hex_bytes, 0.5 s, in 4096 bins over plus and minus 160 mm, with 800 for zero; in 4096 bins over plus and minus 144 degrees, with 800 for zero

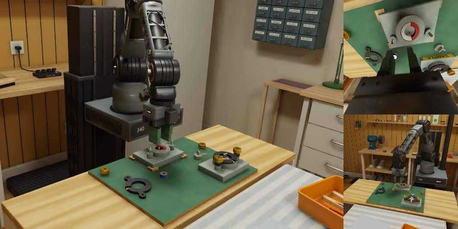R -8 386 889, 0 100 0, 71 0 71, 32. Base. Camera 482, 2 33 94, 100 -6 0

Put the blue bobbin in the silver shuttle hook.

554650A537FD801818A9D800800800
